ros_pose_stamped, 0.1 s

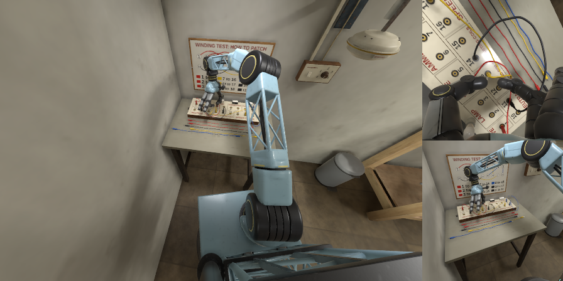R 822 70 98, -35 -7 -93, -56 81 15, 18, tips 0 -22 158, 30 124 157, 0 19 160, -30 125 157. Base. Camera 13 195 787, 58 -7 -81, -12 -99 0
pose: {position: {x: 0.8218, y: 0.0699, z: 0.0983}, orientation: {x: 0.307, y: -0.934, z: -0.021, w: 0.183}}
gripper: {position: 0.0182}
thumb: {thumb_x: 0.0000, thumb_y: -0.0221, thumb_z: 0.1577}
index: {index_x: 0.0303, index_y: 0.1243, index_z: 0.1572}
middle: {middle_x: 0.0000, middle_y: 0.0194, middle_z: 0.1597}
ring: {ring_x: -0.0303, ring_y: 0.1246, ring_z: 0.1571}
base: {forward: 0.0000, left: 0.0000, turn_left: 0.000}

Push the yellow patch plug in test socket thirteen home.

pose: {position: {x: 0.8193, y: 0.0683, z: 0.0795}, orientation: {x: 0.306, y: -0.933, z: -0.018, w: 0.190}}
gripper: {position: 0.0160}
thumb: {thumb_x: 0.0000, thumb_y: -0.0205, thumb_z: 0.1566}
index: {index_x: 0.0303, index_y: 0.1237, index_z: 0.1578}
middle: {middle_x: 0.0000, middle_y: 0.0169, middle_z: 0.1582}
ring: {ring_x: -0.0303, ring_y: 0.1239, ring_z: 0.1572}
